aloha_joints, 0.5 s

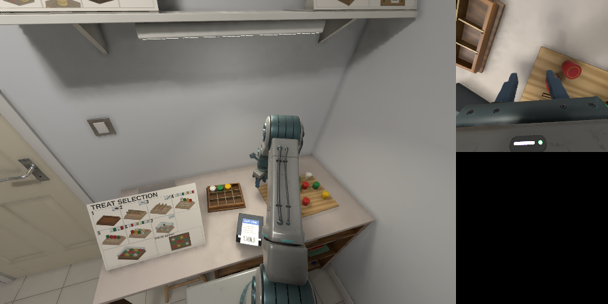R joints 21 53 -1 92 1 34 -50, 582 -204 94, 1 -1 -100, 47 -88 1, 50. Torso joints 595. Base. Head -14 40. Camera 6 130 856, 74 -19 -64, -24 -97 0
[0.361, 0.928, -0.016, 1.603, 0.018, 0.601, -0.873, 0.45, 0.595, 0.000, 0.000, 0.000, -0.245, 0.698]

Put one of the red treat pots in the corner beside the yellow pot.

[0.484, 0.965, -0.015, 1.563, 0.021, 0.606, -0.936, 0.45, 0.595, 0.000, 0.000, 0.000, -0.246, 0.698]
